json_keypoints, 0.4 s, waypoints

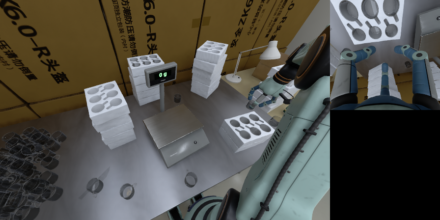R 296 -422 1069, 15 6 -99, 63 77 14, 50, tips 0 -33 147, 29 16 147, -28 16 147. Base. Head -22 47. Camera 48 179 1505, 63 -26 -73, -38 -93 0
{"arm": {"points": [278.2, -428.5, 1187.7, 274.6, -448.4, 1064.4, 318.3, -395.0, 1074.2], "thumb": [0.0, -32.6, 147.0], "index": [28.9, 16.1, 146.8], "middle": [-28.5, 16.4, 146.8]}, "base": [0.0, 0.0, 0.000], "head": [-0.387, 0.820]}

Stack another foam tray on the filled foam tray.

{"arm": {"points": [311.5, -311.9, 1206.8, 296.1, -343.2, 1086.8, 325.4, -279.7, 1086.9], "thumb": [0.0, -32.6, 146.4], "index": [29.6, 16.5, 146.9], "middle": [-28.6, 17.0, 146.6]}, "base": [0.0, -0.2, 0.000]}
